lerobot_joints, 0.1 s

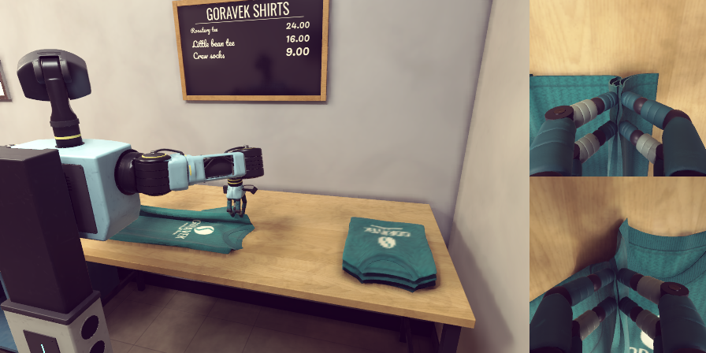R joints 85 46 -103 82 88 -73 -144, 538 -265 65, 2 -1 -100, -100 -1 -2, 1, tips 18 -11 129, 19 6 128, -19 8 129, -19 -9 129. L joints 48 47 -47 82 -119 93 23, 529 329 63, 2 1 -100, 100 0 2, 1, tips 19 10 129, 19 -7 127, -19 -7 128, -19 9 128. Torso joints 710. Base. Camera -613 -737 668, 90 27 -34, 28 -96 -3
{"right_j1.pos": 85.1, "right_j2.pos": 46.0, "right_j3.pos": -102.6, "right_j4.pos": 81.9, "right_j5.pos": 87.7, "right_j6.pos": -72.8, "right_j7.pos": -143.5, "right_grip.pos": 1, "right_thumb_x.pos": 18.3, "right_thumb_y.pos": -10.9, "right_thumb_z.pos": 128.5, "right_index_x.pos": 18.6, "right_index_y.pos": 6.3, "right_index_z.pos": 127.8, "right_middle_x.pos": -18.6, "right_middle_y.pos": 8.0, "right_middle_z.pos": 128.6, "right_ring_x.pos": -18.6, "right_ring_y.pos": -8.6, "right_ring_z.pos": 128.7, "left_j1.pos": 47.6, "left_j2.pos": 47.0, "left_j3.pos": -47.1, "left_j4.pos": 81.7, "left_j5.pos": -119.3, "left_j6.pos": 93.3, "left_j7.pos": 22.9, "left_grip.pos": 1, "left_thumb_x.pos": 18.7, "left_thumb_y.pos": 10.2, "left_thumb_z.pos": 128.7, "left_index_x.pos": 18.6, "left_index_y.pos": -7.0, "left_index_z.pos": 127.4, "left_middle_x.pos": -18.6, "left_middle_y.pos": -7.3, "left_middle_z.pos": 127.8, "left_ring_x.pos": -18.6, "left_ring_y.pos": 8.7, "left_ring_z.pos": 128.5, "t1.pos": 710.0, "forward.pos": 0.0, "left.pos": 0.0, "turn_left.pos": 0.0}

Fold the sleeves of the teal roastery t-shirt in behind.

{"right_j1.pos": 87.7, "right_j2.pos": 50.4, "right_j3.pos": -102.3, "right_j4.pos": 89.7, "right_j5.pos": 87.5, "right_j6.pos": -75.1, "right_j7.pos": -140.6, "right_grip.pos": 0, "right_thumb_x.pos": 18.3, "right_thumb_y.pos": 11.1, "right_thumb_z.pos": 115.5, "right_index_x.pos": 18.6, "right_index_y.pos": -24.5, "right_index_z.pos": 104.9, "right_middle_x.pos": -18.6, "right_middle_y.pos": -25.1, "right_middle_z.pos": 104.5, "right_ring_x.pos": -18.6, "right_ring_y.pos": 24.8, "right_ring_z.pos": 104.6, "left_j1.pos": 46.0, "left_j2.pos": 51.6, "left_j3.pos": -45.0, "left_j4.pos": 89.5, "left_j5.pos": -116.4, "left_j6.pos": 95.6, "left_j7.pos": 25.8, "left_grip.pos": 0, "left_thumb_x.pos": 18.7, "left_thumb_y.pos": -12.4, "left_thumb_z.pos": 114.8, "left_index_x.pos": 18.6, "left_index_y.pos": 22.9, "left_index_z.pos": 105.5, "left_middle_x.pos": -18.6, "left_middle_y.pos": 24.0, "left_middle_z.pos": 105.0, "left_ring_x.pos": -18.6, "left_ring_y.pos": -24.5, "left_ring_z.pos": 104.6, "t1.pos": 709.4, "forward.pos": 0.1, "left.pos": -0.1, "turn_left.pos": 0.0}
